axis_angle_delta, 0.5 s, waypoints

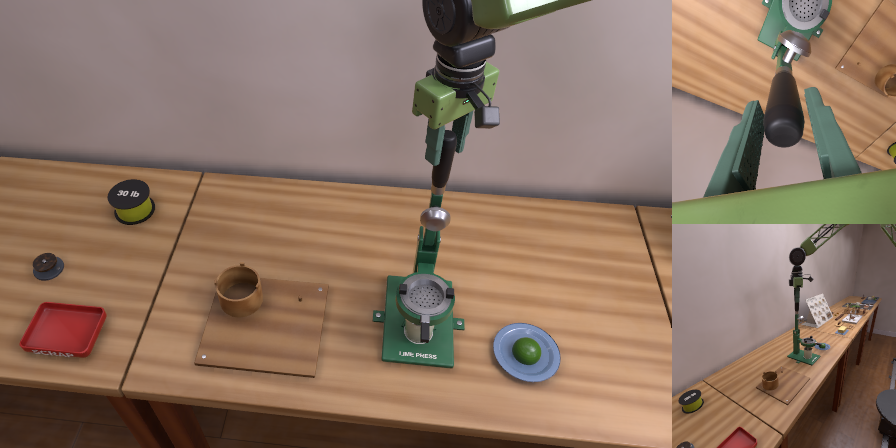R 954 53 372, 0 0 -100, -17 99 0, 37. Base. Camera 439 476 953, 60 -28 -75, -43 -90 -1

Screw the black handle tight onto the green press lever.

position: 0.0 0.0 0.1; rotation: 0.01 0.00 1.00 46.4
base: 0.0 0.0 0.0
